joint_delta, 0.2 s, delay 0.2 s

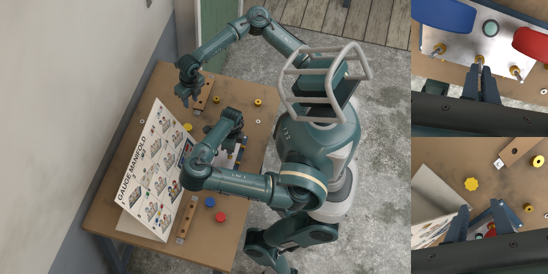R joints 106 28 -106 87 -76 83 -95, 504 -117 172, 0 0 -100, -48 -88 0, 34. L joints 103 14 -107 118 -85 72 -75, 314 2 106, 0 0 -100, 8 -100 0, 7. Torso joints 385. Base. Camera 80 984 1784, 17 -51 -85, -95 -30 -1

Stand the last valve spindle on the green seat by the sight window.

L493499493499490495502493 B500500500
